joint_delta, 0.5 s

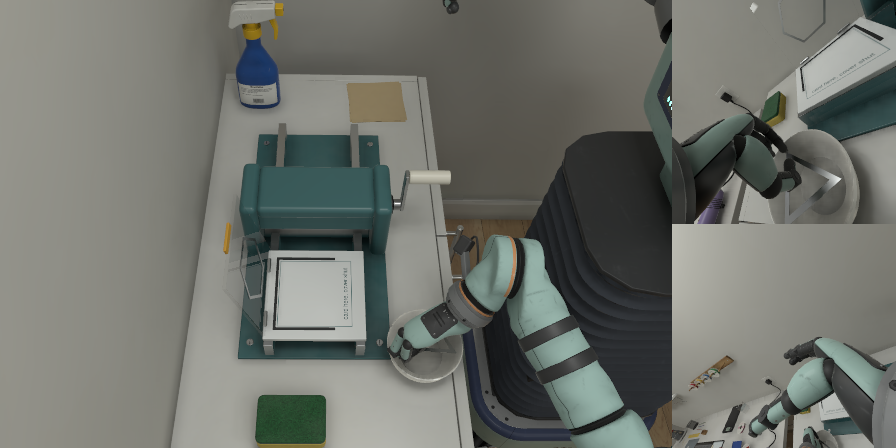R joints 98 59 -44 131 -143 72 -42, 411 38 497, 10 99 -13, 97 -13 -23, 81, tips 13 -10 103, 18 89 104, 3 90 105. L joints 36 50 -43 125 59 -126 129, 460 230 51, 7 4 -100, -88 -46 -8, 5, tips 15 -25 91, 15 -49 92, 6 -37 57. Torso joints 232. Camera 585 547 840, -2 -56 -83, -100 0 2

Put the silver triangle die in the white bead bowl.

L475487415507287517532495t500497499i501503499m500500499
